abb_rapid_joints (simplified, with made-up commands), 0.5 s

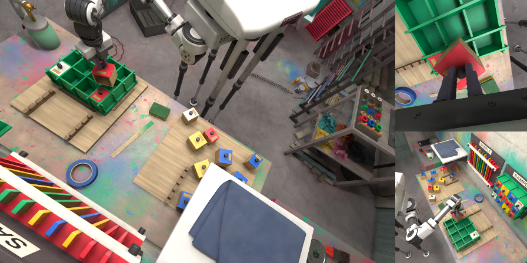R joints 75 116 -70 110 -59 99 117, 638 -85 1110, 0 0 -100, -97 -25 0, 16. Torso joints 615. Base. Camera 748 466 1753, -38 -16 -91, -78 59 22
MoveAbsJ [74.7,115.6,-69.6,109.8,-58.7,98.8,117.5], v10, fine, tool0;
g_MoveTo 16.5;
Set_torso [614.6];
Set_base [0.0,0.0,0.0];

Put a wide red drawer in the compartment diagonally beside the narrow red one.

MoveAbsJ [77.3,112.6,-72.2,106.7,-63.0,99.6,131.2], v150, fine, tool0;
g_MoveTo 0.4;
Set_base [0.1,0.0,0.0];
